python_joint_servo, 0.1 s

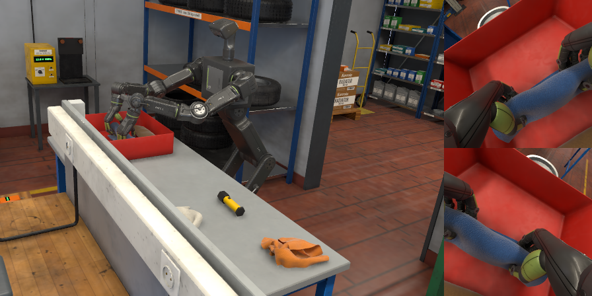R joints 63 7 -41 52 41 -87 32, 619 -77 894, -39 17 -91, 92 0 -39, 28, tips 15 26 125, 21 68 126, 4 68 125, -13 69 121, -28 69 109. L joints 64 6 -43 51 43 -86 33, 618 68 894, -39 -17 -90, -92 1 40, 27, tips 15 -27 124, 21 -69 125, 4 -70 124, -12 -70 121, -28 -69 110. Torso joints 431. Base. Camera 1369 2012 1670, -52 -78 -36, -84 53 8
right.servo_j([1.106, 0.119, -0.717, 0.903, 0.708, -1.513, 0.556])
right.gripper.move(0.028)
right.move_thumb(0.015, 0.026, 0.125)
right.move_index(0.021, 0.068, 0.126)
right.move_middle(0.004, 0.068, 0.125)
right.move_ring(-0.013, 0.069, 0.121)
right.move_little(-0.028, 0.069, 0.109)
left.servo_j([1.122, 0.112, -0.757, 0.890, 0.743, -1.500, 0.572])
left.gripper.move(0.027)
left.move_thumb(0.015, -0.027, 0.124)
left.move_index(0.021, -0.069, 0.125)
left.move_middle(0.004, -0.070, 0.124)
left.move_ring(-0.012, -0.070, 0.121)
left.move_little(-0.028, -0.069, 0.110)
torso.move(0.431)
base.move(0.000, 0.000, 0.000)

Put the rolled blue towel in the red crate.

right.servo_j([1.097, 0.125, -0.719, 0.924, 0.697, -1.497, 0.563])
right.gripper.move(0.036)
right.move_thumb(0.014, 0.020, 0.124)
right.move_index(0.021, 0.074, 0.125)
right.move_middle(0.004, 0.071, 0.125)
right.move_ring(-0.013, 0.072, 0.121)
right.move_little(-0.028, 0.073, 0.109)
left.servo_j([1.111, 0.123, -0.759, 0.922, 0.730, -1.482, 0.577])
left.gripper.move(0.036)
left.move_thumb(0.015, -0.021, 0.124)
left.move_index(0.021, -0.072, 0.125)
left.move_middle(0.004, -0.071, 0.125)
left.move_ring(-0.012, -0.072, 0.121)
left.move_little(-0.028, -0.074, 0.110)
